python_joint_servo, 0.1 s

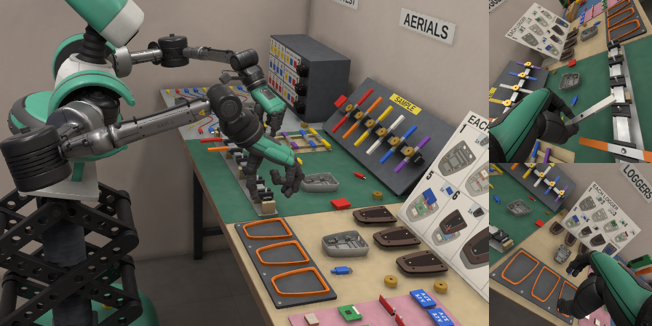R joints 92 117 -61 114 103 -67 -1, 397 -502 172, 0 0 -100, 100 2 0, 51, tips 16 14 124, 24 79 125, 6 80 125, -10 40 66, -21 39 60. L joints 105 28 -83 96 82 -61 13, 547 -47 94, 2 2 -100, -55 83 1, 0, tips 15 -37 124, 16 -58 125, 7 -45 63, -10 -43 56, -22 -42 51. Torso joints 156. Base. Camera 64 -1384 670, 27 86 -42, 96 -28 4
right.servo_j([1.605, 2.034, -1.063, 1.994, 1.798, -1.177, -0.011])
right.gripper.move(0.051)
right.move_thumb(0.016, 0.014, 0.124)
right.move_index(0.024, 0.079, 0.125)
right.move_middle(0.006, 0.080, 0.125)
right.move_ring(-0.010, 0.040, 0.066)
right.move_little(-0.021, 0.039, 0.060)
left.servo_j([1.826, 0.497, -1.454, 1.682, 1.439, -1.073, 0.221])
left.gripper.move(0.000)
left.move_thumb(0.015, -0.037, 0.124)
left.move_index(0.016, -0.058, 0.125)
left.move_middle(0.007, -0.045, 0.063)
left.move_ring(-0.010, -0.043, 0.056)
left.move_little(-0.022, -0.042, 0.051)
torso.move(0.156)
base.move(0.000, 0.000, 0.000)

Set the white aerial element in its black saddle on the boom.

right.move_little(-0.022, 0.039, 0.059)
left.servo_j([1.806, 0.432, -1.426, 1.638, 1.516, -1.078, 0.053])
left.move_thumb(0.017, -0.054, 0.118)
left.move_index(0.019, -0.041, 0.119)
left.move_ring(-0.010, -0.043, 0.055)
left.move_little(-0.021, -0.042, 0.051)
